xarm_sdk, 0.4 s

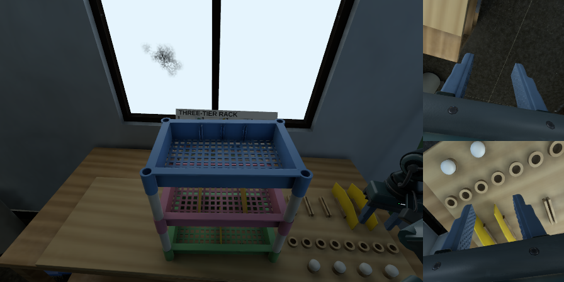R 235 -548 173, 0 0 -100, 64 77 0, 50. L 402 304 391, 1 0 -100, -94 35 -1, 50. Base. Head -22 37. Camera 112 -30 665, 75 -30 -60, -37 -93 0
right.set_servo_cartesian([234.5, -548.4, 172.7, 179.9, 0.0, 140.4])
right.set_gripper_position(383)
left.set_servo_cartesian([401.9, 304.1, 391.1, -179.7, 0.3, -110.7])
left.set_gripper_position(388)
base.move(0.0, 0.0, 0.0)
head.move(-21.5, 36.7)

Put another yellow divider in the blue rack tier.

right.set_servo_cartesian([233.6, -549.4, 172.3, 179.8, 0.0, 140.4])
left.set_servo_cartesian([401.0, 302.7, 392.1, -179.6, 0.4, -110.7])
base.move(-27.5, -52.5, 7.3)
